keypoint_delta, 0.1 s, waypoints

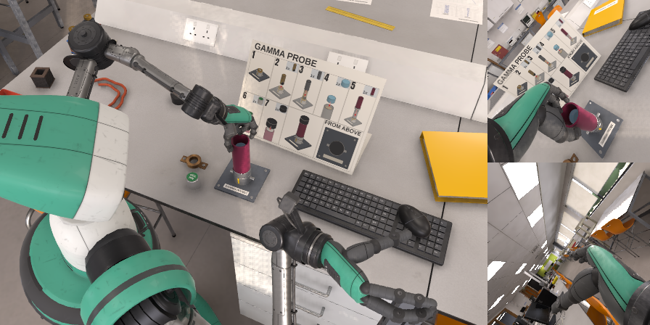R 232 581 262, 98 -17 2, 0 -10 -100, 96, tips 15 -12 123, 21 106 124, 4 106 125, -13 107 122, -28 104 102. L -36 846 758, 1 100 -2, -79 0 -61, 39, tips 15 -10 124, 15 -84 126, 6 -43 74, -10 -41 66, -21 -39 59. Base. Camera 1019, -3 78 63, 100 4 0

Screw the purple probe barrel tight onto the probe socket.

R500500500 L501500498510500487489499518t500500500i500499500m500500499r500500499l500500500 B500500500
